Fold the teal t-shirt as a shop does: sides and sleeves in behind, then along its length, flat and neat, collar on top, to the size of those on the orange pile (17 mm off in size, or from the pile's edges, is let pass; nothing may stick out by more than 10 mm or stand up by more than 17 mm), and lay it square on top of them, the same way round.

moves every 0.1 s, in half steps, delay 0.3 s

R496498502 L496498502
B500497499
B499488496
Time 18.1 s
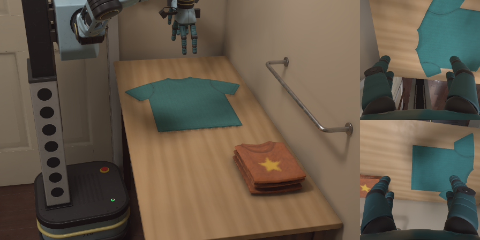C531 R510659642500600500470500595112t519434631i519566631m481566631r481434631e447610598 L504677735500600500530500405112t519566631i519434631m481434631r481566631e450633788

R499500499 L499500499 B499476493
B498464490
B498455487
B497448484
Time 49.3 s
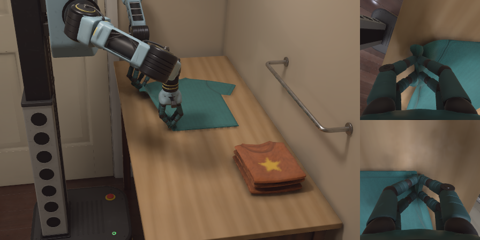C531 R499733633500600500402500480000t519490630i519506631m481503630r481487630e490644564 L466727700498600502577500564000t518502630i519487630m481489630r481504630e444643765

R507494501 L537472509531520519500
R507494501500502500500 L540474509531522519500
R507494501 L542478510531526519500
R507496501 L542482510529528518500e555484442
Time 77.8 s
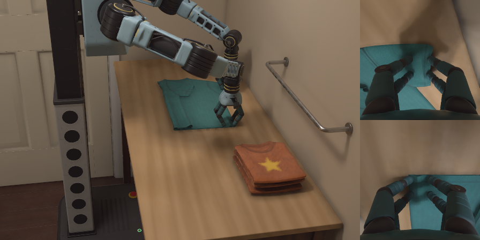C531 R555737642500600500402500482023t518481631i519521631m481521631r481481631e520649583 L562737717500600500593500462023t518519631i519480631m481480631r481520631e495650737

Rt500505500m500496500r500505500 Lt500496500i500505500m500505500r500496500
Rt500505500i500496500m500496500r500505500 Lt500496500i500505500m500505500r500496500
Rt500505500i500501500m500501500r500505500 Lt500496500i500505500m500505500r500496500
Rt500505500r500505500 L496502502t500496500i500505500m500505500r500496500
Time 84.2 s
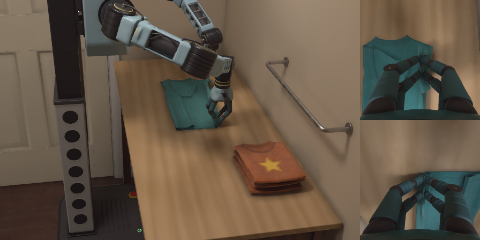C531 R546732641500600500402500482000t518500630i519516630m481515630r481499630e519646576 L533721717491589546598500519000t518507630i519491631m481497631r481512630e495637745

R486500498 L464504495491468498500
R487500499 L470504495491472498500
R487500499 L474506496491476498500
L479504497494482498500
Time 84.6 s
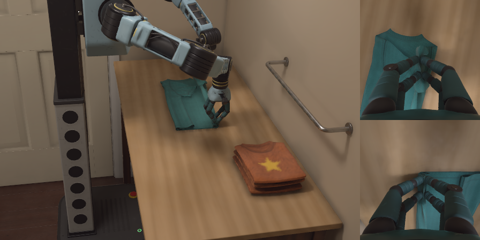C531 R544732640500600500402500482000t518500630i519516630m481515630r481499630e519646575 L526721716484590541593500538000t518507630i519491631m481497631r481512630e493639748

R493500499 L484504500494486498500
hold
hold
hold
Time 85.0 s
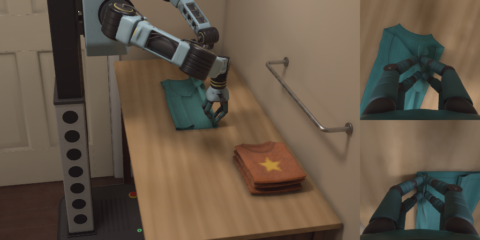C531 R543732640500600500402500482000t518500630i519516630m481515630r481499630e518646574 L523722715480592535588500548000t518507630i519491631m481497631r481512630e491640751

L497500500
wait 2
R497498500
hold
R497498500499500499500 L493500499499498499500
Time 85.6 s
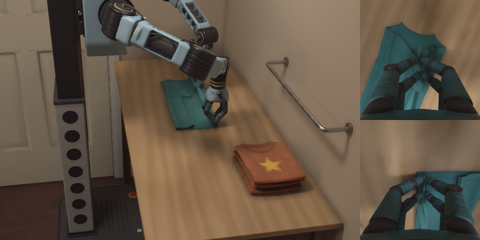C531 R542732640500600500402500482000t518500630i519516630m481515630r481499630e518646574 L522722715480592534587501550000t518507630i519491631m481497631r481512630e491640751

L487502497496494496500
R496500499 L480504496491488492500
R493500499 L473508492487484491500
R493502499 L470510492484482488500
R493502499 L467512489482482487500
R494502498 L467514489482484487500
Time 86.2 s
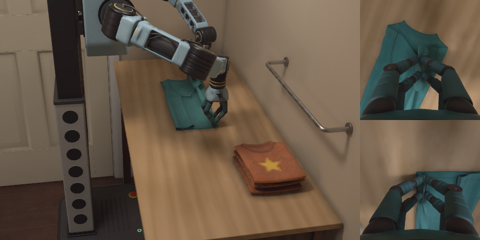C531 R542733640500600500402500482000t518500630i519516630m481515630r481499630e518646574 L520723714481594530584500554000t517507630i519491631m481497631r481512630e489640754

R494502498 L468516491482484487500e471502533
R494502498 L470518492482486487500
R494502498 L471520490482486487500
R494504498 L471524490482488487500
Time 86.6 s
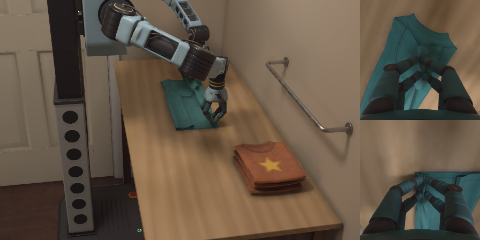C531 R541733640500600500402500482000t518500630i519516630m481515630r481499630e518646574 L516725712486597519579499561000t517507630i519491631m481497631r481512630e484641760

L474524490484490485500
R496504499 L477522493487492488500
L483516493488494489500
L488510495
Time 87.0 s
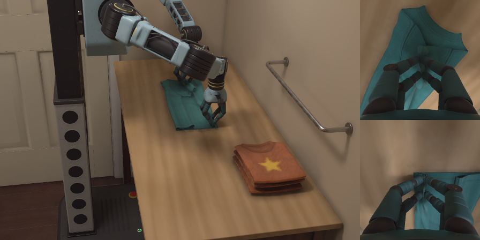C531 R541734640500600500402500482000t518500630i519516630m481515630r481499630e518647574 L512729711492599509575499566000t517507630i519491631m481497631r481512630e479642764

hold
hold
hold
hold
